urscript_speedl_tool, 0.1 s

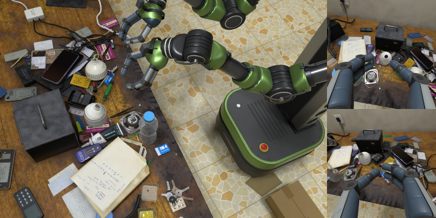R -70 874 727, -70 50 -51, -58 0 81, 6, tips 0 -12 145, 12 11 147, -12 12 147. L -51 840 545, -71 59 -39, -49 0 87, 35, tips 0 27 145, 12 -25 146, -12 -26 146. Camera 1060, 6 88 47, 100 -7 0

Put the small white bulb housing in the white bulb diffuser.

halt
